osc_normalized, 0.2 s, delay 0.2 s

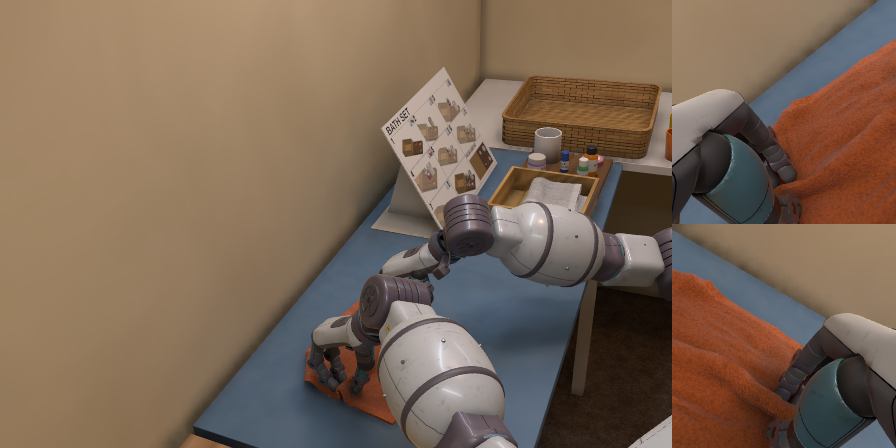R 732 -113 822, 1 0 -100, 98 -19 1, 16, tips 21 37 153, 30 73 154, 6 73 155. L 773 95 823, 2 0 -100, -98 18 -2, 15, tips 21 -37 154, 30 -72 155, 6 -73 154. Camera 343 943 1693, 38 -77 -50, -91 -40 -8

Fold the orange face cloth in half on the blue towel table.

[0.000, 0.000, 0.000, 0.000, 0.000, 0.000, 1.00, -0.001, 0.025, 0.001, 0.000, -0.025, 0.002, 0.000, -0.019, 0.000, -0.002, -0.001, -0.001, 0.000, 0.000, 0.000, 1.00, 0.001, -0.024, -0.002, 0.000, 0.023, -0.004, 0.000, 0.019, 0.000]
